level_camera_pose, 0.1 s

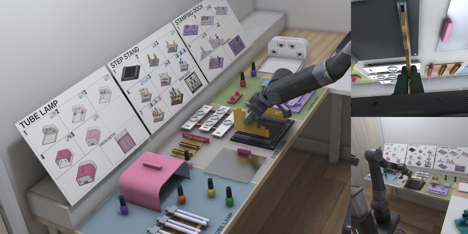R 147 972 1590, -51 80 32, -54 0 -84, 4. Base. Camera 1063, -6 50 86, 99 12 0
R537743647449580532446500416004 B500500500

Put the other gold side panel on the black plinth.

R537744648449580532446500416000
